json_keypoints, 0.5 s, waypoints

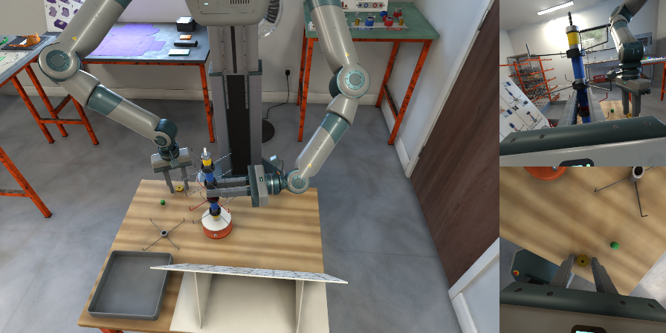R 435 -204 14, 0 0 -100, 28 -96 0, 44. L 604 -51 192, 10 -99 0, -99 -10 0, 21. Base. Camera 1226 86 898, -71 -2 -70, 0 100 -3
{"right": {"points": [434.7, -204.5, 133.9, 425.8, -173.1, 14.0, 443.8, -234.9, 13.7]}, "left": {"points": [591.3, 68.3, 192.0, 583.4, -53.2, 191.7, 624.0, -49.0, 191.7]}, "base": [0.0, 0.0, 0.000]}

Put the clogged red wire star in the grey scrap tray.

{"right": {"points": [435.4, -203.2, 133.7, 426.3, -172.2, 13.7, 444.6, -234.0, 13.7]}, "left": {"points": [591.6, 68.5, 224.5, 594.0, -51.9, 224.2, 613.9, -49.8, 224.3]}, "base": [0.3, -0.2, 0.000]}
